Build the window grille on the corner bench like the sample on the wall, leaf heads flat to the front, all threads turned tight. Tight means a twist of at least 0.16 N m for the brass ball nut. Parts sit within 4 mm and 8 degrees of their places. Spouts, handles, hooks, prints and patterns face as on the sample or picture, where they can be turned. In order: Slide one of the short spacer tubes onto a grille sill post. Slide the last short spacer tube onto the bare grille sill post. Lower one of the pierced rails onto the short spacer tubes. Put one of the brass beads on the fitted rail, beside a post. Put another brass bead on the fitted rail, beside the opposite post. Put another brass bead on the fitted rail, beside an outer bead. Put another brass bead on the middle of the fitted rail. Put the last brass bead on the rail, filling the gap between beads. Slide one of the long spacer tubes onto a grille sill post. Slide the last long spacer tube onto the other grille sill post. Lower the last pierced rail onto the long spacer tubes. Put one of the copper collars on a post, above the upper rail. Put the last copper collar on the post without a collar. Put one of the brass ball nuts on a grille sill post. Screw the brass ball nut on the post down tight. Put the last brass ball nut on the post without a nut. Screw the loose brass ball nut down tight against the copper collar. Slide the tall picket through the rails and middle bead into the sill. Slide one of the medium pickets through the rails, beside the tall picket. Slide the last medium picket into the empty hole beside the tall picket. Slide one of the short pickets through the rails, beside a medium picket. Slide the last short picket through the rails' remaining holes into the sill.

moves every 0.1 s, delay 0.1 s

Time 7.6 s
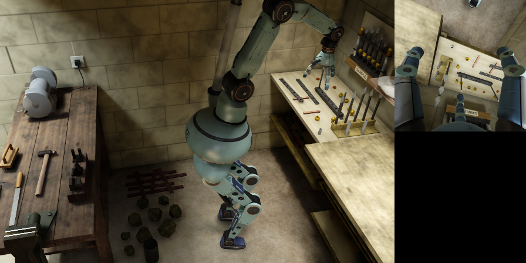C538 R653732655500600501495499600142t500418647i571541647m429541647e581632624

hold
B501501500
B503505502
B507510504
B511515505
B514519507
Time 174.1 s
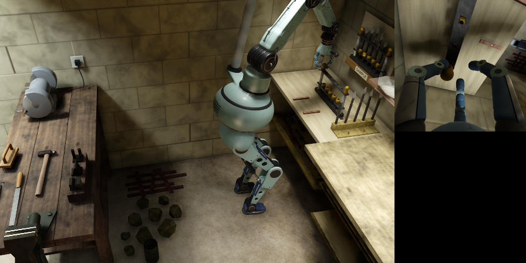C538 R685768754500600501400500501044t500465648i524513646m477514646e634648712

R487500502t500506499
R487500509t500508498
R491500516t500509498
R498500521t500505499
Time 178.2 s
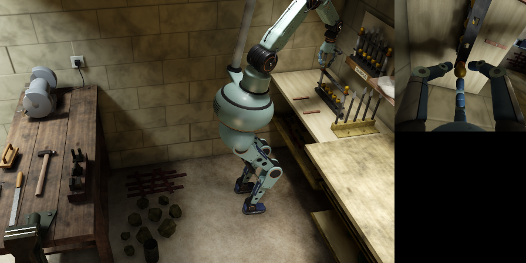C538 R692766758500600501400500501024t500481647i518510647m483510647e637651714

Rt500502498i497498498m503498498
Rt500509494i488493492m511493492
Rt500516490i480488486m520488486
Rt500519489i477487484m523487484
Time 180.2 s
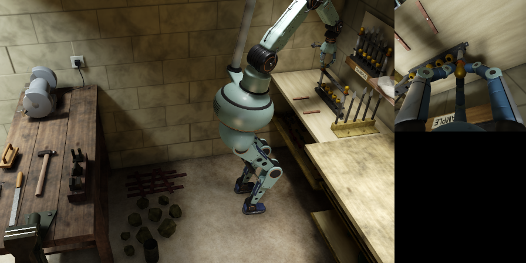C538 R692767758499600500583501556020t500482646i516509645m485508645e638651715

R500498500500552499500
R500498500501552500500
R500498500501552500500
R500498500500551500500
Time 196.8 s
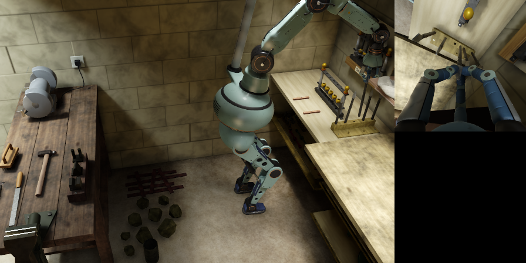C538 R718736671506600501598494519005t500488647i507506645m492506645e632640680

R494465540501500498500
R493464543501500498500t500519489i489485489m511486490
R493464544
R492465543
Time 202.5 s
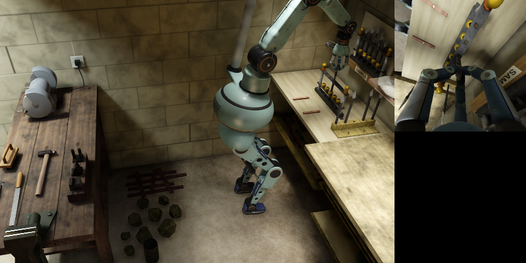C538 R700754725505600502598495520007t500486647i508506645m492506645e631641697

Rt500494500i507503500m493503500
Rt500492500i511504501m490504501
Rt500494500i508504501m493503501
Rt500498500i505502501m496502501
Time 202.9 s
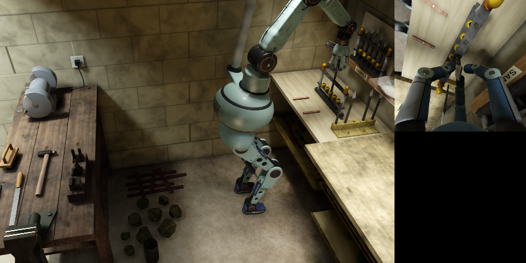C538 R700754725505600502598495520024t500478647i517510646m483510646e631641697

R500498500
R500492500
R500485500
R500479500
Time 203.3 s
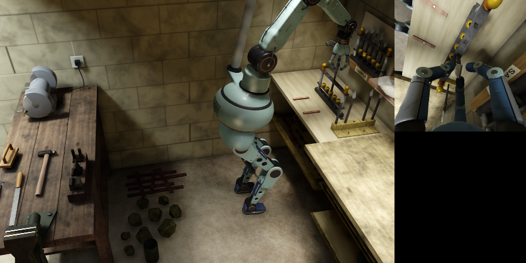C538 R700751725505600502598495520026t500479647i518510646m482510646e630640697

R501476497
R505478489
R510481479
R516483467
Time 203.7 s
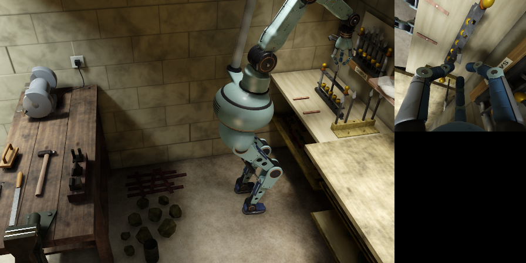C538 R702741720505600502598495520026t500479647i518510646m482510646e626637694

R520484459
R523486455
R522491454
R520498458
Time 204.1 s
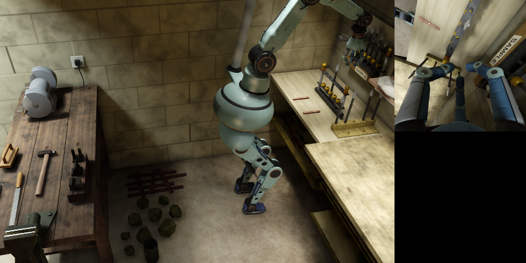C538 R711736701505600502598495520026t500479647i518510646m482510646e629638688

R519505462
R520510461
R522513457499501500500
R522514455
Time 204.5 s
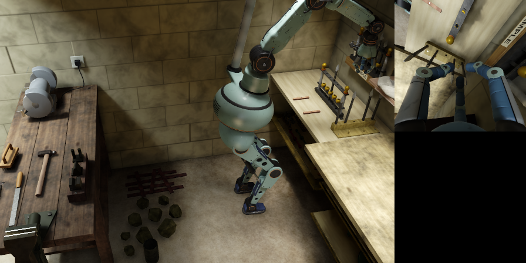C538 R720739684505600502598495520026t500479647i518510646m482510646e637643683

R521515457
R517514465
R513512474
R508510484
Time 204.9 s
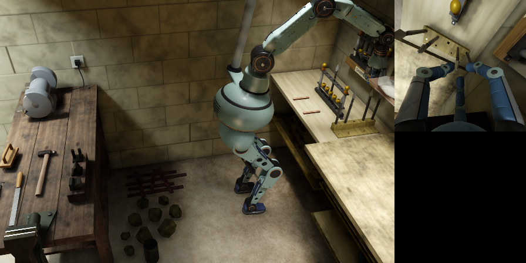C538 R728745668505600502598495519026t500479647i518510646m482510646e645649677

R504508492
hold
hold
R500500500
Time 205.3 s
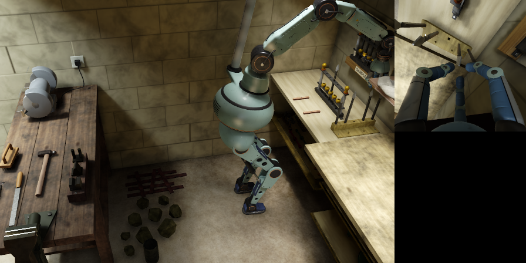C538 R729747666505600502598495519026t500479647i518510646m482510646e646651676

hold
R501502500
R501507500
R501515500
R501522501
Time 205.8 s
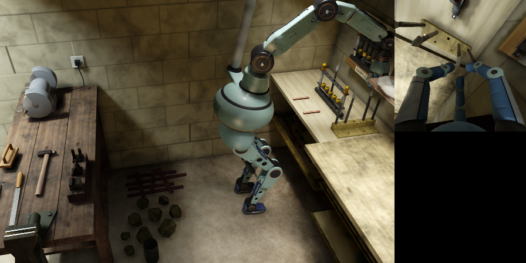C538 R729750666505600502598495519026t500479647i518510646m482510646e648652676

R501524501
R501519500
R501512500
R500505500
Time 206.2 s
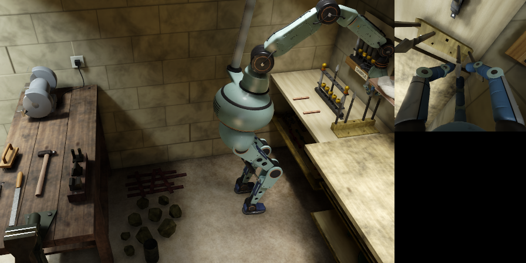C538 R730759666505600501598495519026t500479647i518510646m482510646e651655676

hold
hold
Rt500503500i499499501m501500501
Rt500505500i496498501m503498501
Rt500505500i496498500
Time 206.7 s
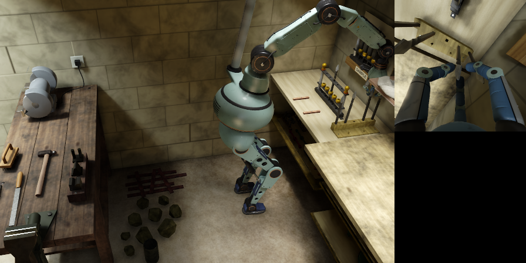C538 R730759666505600501598495519023t500481647i517510647m483510647e651655676

Rt500505500i495497500m505497500
Rt500505500i495497500m505497500
Rt500505500i495497500m505497500
Rt500505500i495497500m505497500
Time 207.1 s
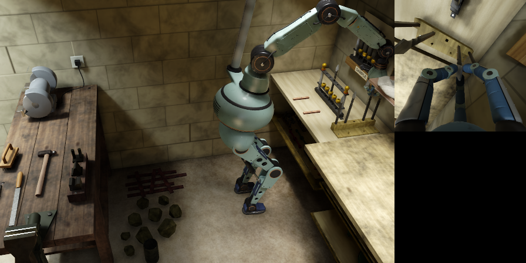C538 R730759666505600501598495519012t500487647i512507647m487507647e651655676

Rt500502499i496498498m504498498
Rt500508495i488493493m511493493
Rt500515491i481489487m518489487
Rt500518490i481487486m519488486
R500498500i485487488m516488488
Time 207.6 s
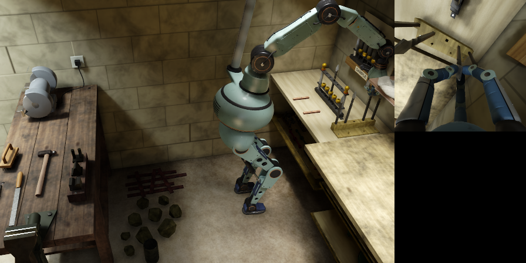C538 R730759666505600501598495519005t500488646i507506645m493506645e651655676

R500496500t500517490m515488489
R500492500m514487489
R500487500
R500480500i486486488
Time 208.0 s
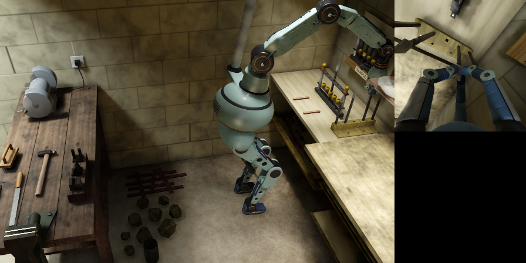C538 R730757666505600501598495519004t500488646i506506645m493506645e650654676

R500476500
R498472505
R495469513i487486488m513486489
R491467521
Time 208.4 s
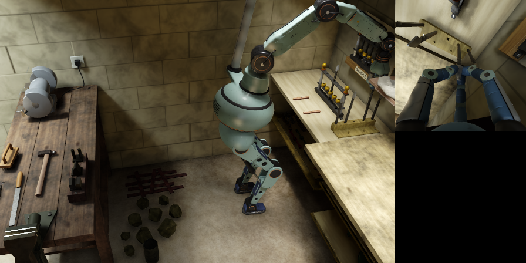C538 R729746668505600502598495519004t500488646i506506645m493506645e645650678

R489466526i488485489m512486490
R488463529
R487462532
R486462533
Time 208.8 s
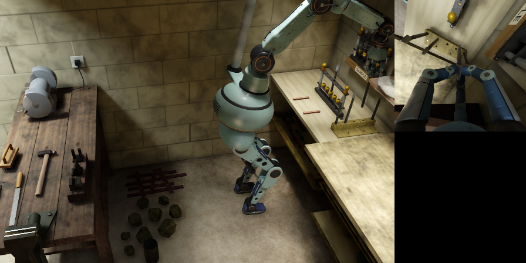C538 R724731679505600501598495519004t500487646i507505645m493505645e637643682

R486462535501499500500
R485465536t500518489i489485490m511486490
R484468537
R484475539
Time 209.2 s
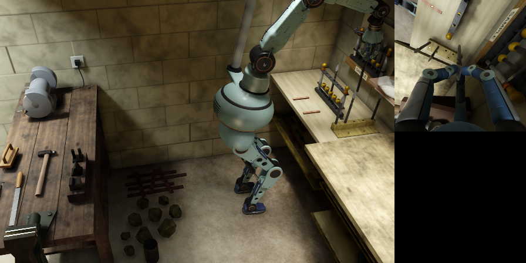C538 R718716694505600502598494520004t500487646i507505645m493505645e628637687

R484484539
R486496534t500519489i490485490m510486491
R488505529
R491510521
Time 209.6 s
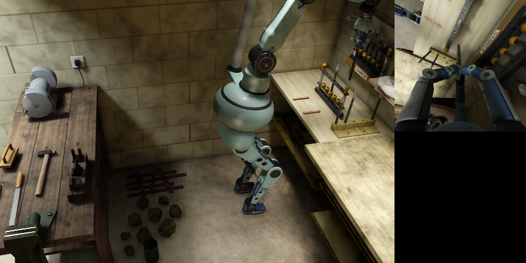C538 R711711710505600502598495520004t500487646i507505645m493505645e624635690

R495510512
R498508505i491485491m509486491
R499505501
hold
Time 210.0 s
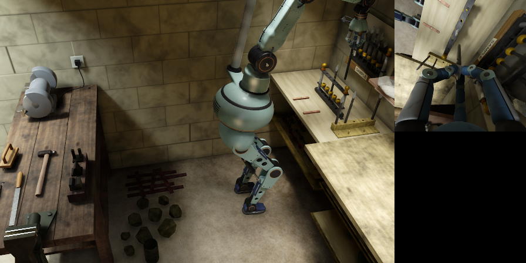C538 R709715715505600502598495520004t500487646i507505645m493504645e623635691

R500500500
hold
Rt500520488i492485491m508486492
hold
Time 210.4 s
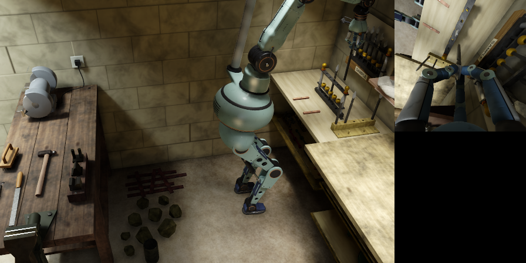C538 R709715715505600502598495520004t500487646i507505645m493504645e624635691

R499499500
R497500499
R493501498
R490503497
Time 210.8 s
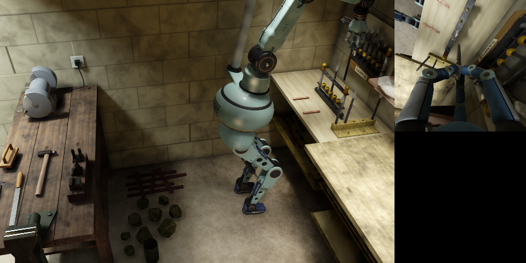C538 R708716715505600502598495520004t500487646i507505645m493504645e622635691

R487504497500501500500
R484505497
R486507497
R490510497
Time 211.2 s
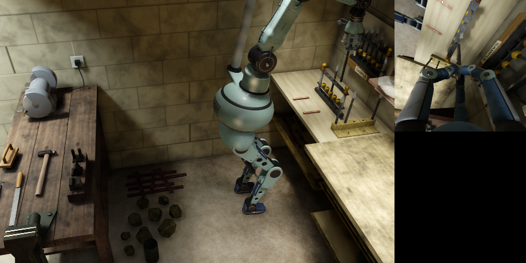C538 R702718713505600502598495519004t500487646i507504645m493504645e618632690

R495511498
R498509500t500521488i493485492m507486492
R500506500
R500503500
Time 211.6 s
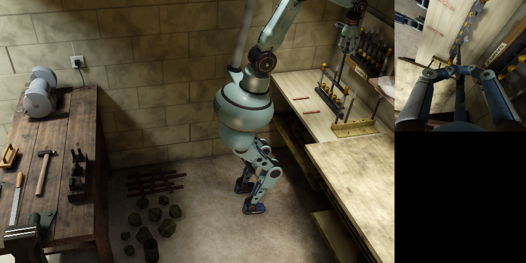C538 R701722713505600502598495519004t500487646i507504645m492504645e618632690

R500501500
hold
R500500500
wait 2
R500504500
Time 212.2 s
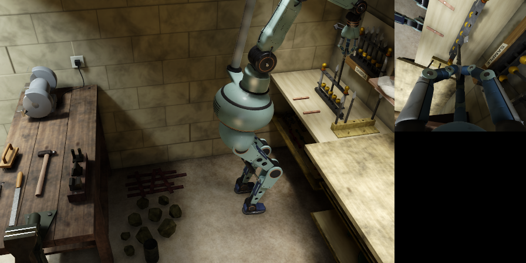C538 R701723713505600502598495519004t500487646i507504645m492504645e618633690

R501511500
R502522501
R504532502
R504532502
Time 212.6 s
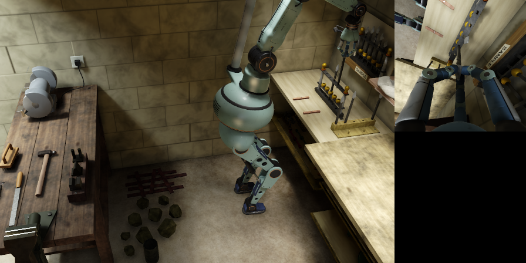C538 R701730713505600502598495519004t500487646i507504645m492504645e622634691

R503527501
R501521501
R500519500
R500519500
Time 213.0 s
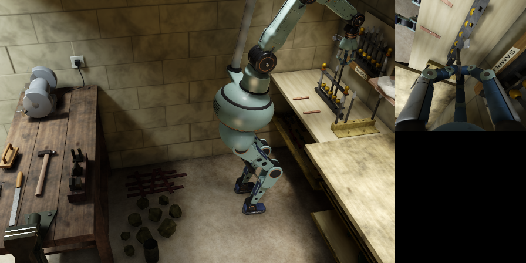C538 R702742714505600502598495519004t500487646i507504645m492504645e627637692

R500521500
R500526500
R500529500
R500525500
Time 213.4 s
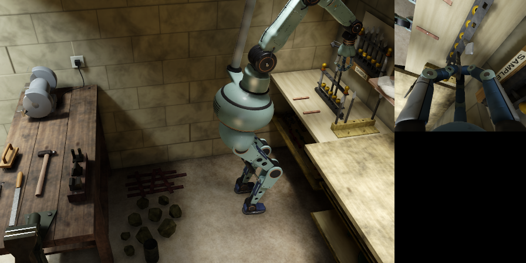C538 R702752714505600502598495519004t500487646i507504645m492504645e632640693

R499517500
R500509500
R500502500
hold
